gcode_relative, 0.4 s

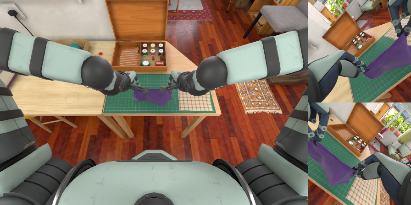R 418 -68 932, 3 20 -98, 100 1 3, 0, tips 10 33 105, 21 40 105, 6 45 106, -9 36 48. L 417 75 931, 2 -16 -99, -100 0 -2, 0, tips 13 -37 103, 20 -43 106, 4 -44 103, -8 -36 47. Base. Head 0 62. Camera 116 0 1367, 47 0 -88, 0 -100 0

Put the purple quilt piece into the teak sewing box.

T1 G91 G1 X0.8 Y-0.4 Z-35.3
T2 G91 G1 X1.2 Y0.0 Z-34.4
